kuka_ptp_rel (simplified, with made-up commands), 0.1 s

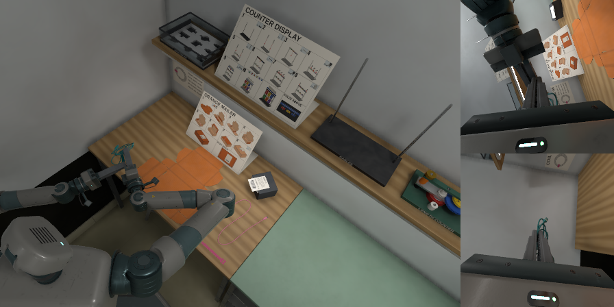R joints 65 40 -93 134 -26 -73 0, 631 -58 1142, 93 37 0, 0 0 -100, 5. L joints 52 40 -77 126 155 24 -22, 570 -54 1123, 54 -84 5, 22 9 -97, 2. Torso joints 790. Base. Camera -154 -392 2308, 57 -10 -82, -1 -99 11

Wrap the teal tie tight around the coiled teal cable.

R: PTP_REL {A1 0.04, A2 -0.01, A3 0.02, A4 0.04, A5 0.06, A6 -0.03, A7 -0.03}
R: GRIP(0.0)
L: PTP_REL {A1 0.63, A2 0.11, A3 -0.86, A4 0.19, A5 -1.09, A6 0.51, A7 1.97}
L: GRIP(5.3)
